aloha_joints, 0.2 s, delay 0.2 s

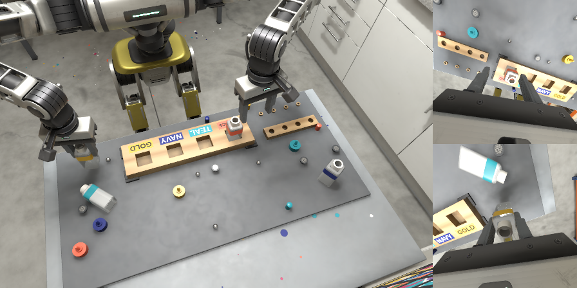R joints 123 55 -123 113 -74 79 62, 402 -248 96, 0 0 -100, -19 -98 0, 39. L joints 122 41 -112 95 -69 87 57, 466 200 173, 5 0 -100, 13 -99 0, 64. Torso joints 367. Base. Camera 869 -47 763, -50 18 -85, 31 95 2
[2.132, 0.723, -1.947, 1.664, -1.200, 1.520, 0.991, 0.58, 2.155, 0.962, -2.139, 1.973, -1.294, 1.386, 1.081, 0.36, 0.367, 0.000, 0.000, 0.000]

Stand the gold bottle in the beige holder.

[2.073, 0.734, -1.982, 1.383, -1.294, 1.502, 0.878, 0.58, 2.145, 0.769, -2.062, 1.901, -1.205, 1.383, 1.099, 0.30, 0.368, 0.000, 0.000, 0.000]
